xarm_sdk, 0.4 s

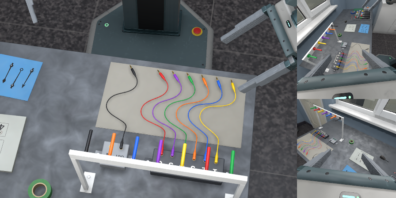R 515 -296 296, 68 34 -65, 43 -90 -2, 128. L 589 272 324, 24 -73 -64, -95 -31 0, 128. Camera 1219 150 1298, -47 -6 -88, -10 99 -2
right.set_servo_cartesian([515.5, -295.8, 295.6, -178.1, -49.8, 23.9])
right.set_gripper_position(850)
left.set_servo_cartesian([588.7, 272.3, 323.8, -179.6, -50.0, -72.0])
left.set_gripper_position(850)

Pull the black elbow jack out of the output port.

right.set_servo_cartesian([515.2, -295.4, 295.7, -178.1, -49.8, 23.9])
left.set_servo_cartesian([591.9, 258.1, 315.0, -180.1, -49.0, -68.6])
left.set_gripper_position(573)
